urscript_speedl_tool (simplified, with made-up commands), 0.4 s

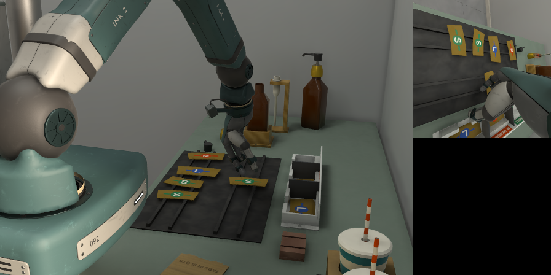R 94 445 1067, 40 84 -35, -31 49 81, 33, tips 15 13 125, 15 78 125, 6 44 73. Base. Camera 526, 0 33 95, 100 0 0

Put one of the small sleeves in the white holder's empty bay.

speedl(in_tool([0.159, 0.197, -0.095, -0.60, 0.58, 1.25]), a=5)
rq_move(166)
set_thumb([0.000, 0.000, 0.000])
set_index([0.000, 0.008, 0.000])
set_middle([0.000, 0.001, 0.002])
set_base([0.000, 0.000, 0.000])
